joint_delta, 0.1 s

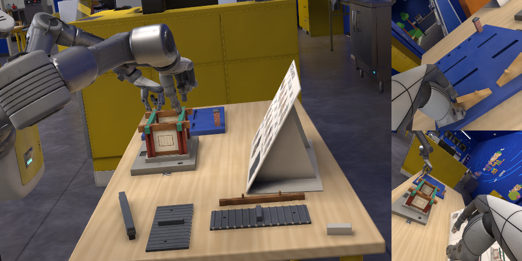R joints 97 78 -71 129 110 -37 4, 532 -79 239, 9 26 -96, 32 91 28, 24, tips 14 23 134, 17 79 135, 7 47 80, -11 43 71. L joints 31 119 -65 90 152 -32 -49, 409 750 26, 0 0 -100, -100 8 0, 2, tips 16 -35 134, 17 -61 136, 7 -47 80, -11 -43 71. Torso joints 526. Base. Camera 558 -1387 536, 0 96 -27, 99 -3 -11

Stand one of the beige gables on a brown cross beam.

R500500500500500500500501t500500500i500500500m500500499r500500500 L502506503502499494504498t502478492i504523490m500500496r500500497 B500500500
